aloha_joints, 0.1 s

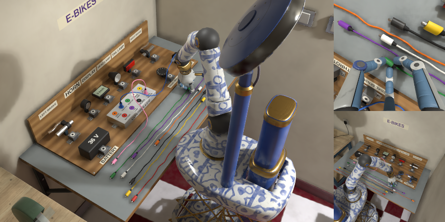R joints 37 25 2 120 -30 30 -96, 376 -295 20, -1 -27 -96, 7 96 -27, 20, tips 0 -17 146, 16 9 147, -16 10 146. Torso joints 505. Base. Camera -337 1016 1387, 38 -58 -72, -84 -54 -1
[0.647, 0.439, 0.035, 2.089, -0.516, 0.520, -1.682, 0.14, 0.000, -0.017, 0.146, 0.016, 0.009, 0.147, -0.016, 0.010, 0.146, 0.505, 0.000, 0.000, 0.000]

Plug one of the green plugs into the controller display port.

[0.660, 0.451, 0.036, 2.079, -0.513, 0.517, -1.695, 0.15, 0.000, -0.019, 0.146, 0.016, 0.009, 0.147, -0.016, 0.010, 0.146, 0.505, 0.000, 0.000, 0.000]
